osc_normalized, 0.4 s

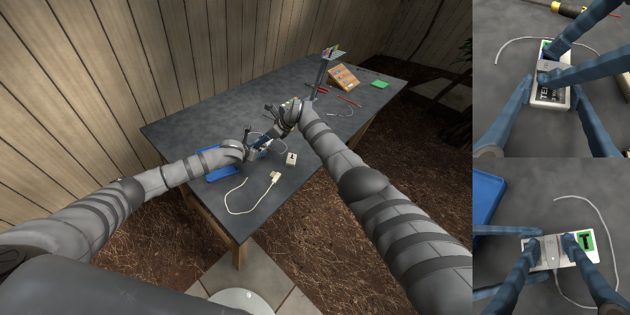R 732 56 48, 19 51 -84, 93 -36 0, 37. L 701 64 23, 75 -29 -60, -36 -93 0, 59. Camera 97 18 625, 66 16 -74, 23 -97 0

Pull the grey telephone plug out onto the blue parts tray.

[0.001, 0.001, 0.031, 0.000, 0.000, 0.000, 1.00, 0.001, 0.000, -0.044, 0.000, 0.000, 0.000, 0.21]
